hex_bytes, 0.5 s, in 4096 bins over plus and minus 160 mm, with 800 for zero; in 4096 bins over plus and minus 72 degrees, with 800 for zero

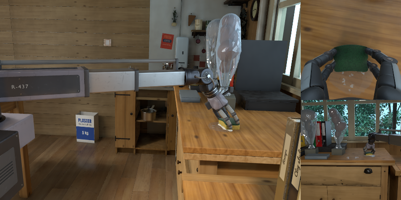R 362 348 1077, 56 82 10, 17 0 -98, 69, tips 18 -42 147, 18 43 147, -18 42 147, -18 -42 147. Camera 376, 1 23 97, 100 -2 0

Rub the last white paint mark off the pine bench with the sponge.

6D37FA6627FE8917FF7808037FB7F2800800800800800800800800800
